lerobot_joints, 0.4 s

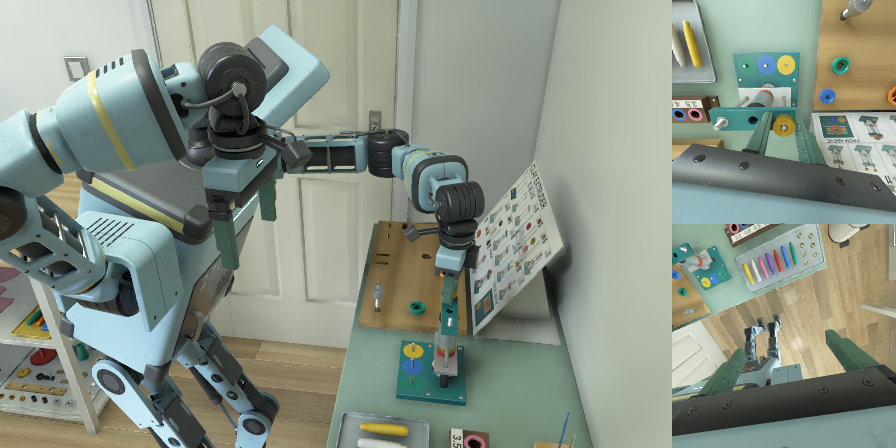R joints 22 141 38 100 149 -103 37, 328 -281 509, 0 0 -100, 0 -100 0, 110. L joints 116 17 -86 75 -89 95 -128, 568 80 191, 0 0 -100, 10 99 0, 33. Torso joints 438. Base. Camera 633 -846 904, -27 81 -52, 95 30 -2
{"right_j1.pos": 21.8, "right_j2.pos": 141.4, "right_j3.pos": 38.1, "right_j4.pos": 100.3, "right_j5.pos": 148.8, "right_j6.pos": -102.8, "right_j7.pos": 36.9, "right_grip.pos": 100, "left_j1.pos": 115.6, "left_j2.pos": 17.5, "left_j3.pos": -85.8, "left_j4.pos": 75.3, "left_j5.pos": -88.9, "left_j6.pos": 95.4, "left_j7.pos": -128.0, "left_grip.pos": 30, "t1.pos": 438.1, "forward.pos": 0.0, "left.pos": 0.0, "turn_left.pos": 0.0}

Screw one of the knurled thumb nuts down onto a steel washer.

{"right_j1.pos": 21.7, "right_j2.pos": 141.4, "right_j3.pos": 38.1, "right_j4.pos": 100.3, "right_j5.pos": 148.8, "right_j6.pos": -102.7, "right_j7.pos": 36.9, "right_grip.pos": 100, "left_j1.pos": 116.2, "left_j2.pos": 17.6, "left_j3.pos": -86.9, "left_j4.pos": 75.2, "left_j5.pos": -87.9, "left_j6.pos": 94.5, "left_j7.pos": -76.4, "left_grip.pos": 30, "t1.pos": 438.3, "forward.pos": 0.0, "left.pos": 0.1, "turn_left.pos": 0.0}
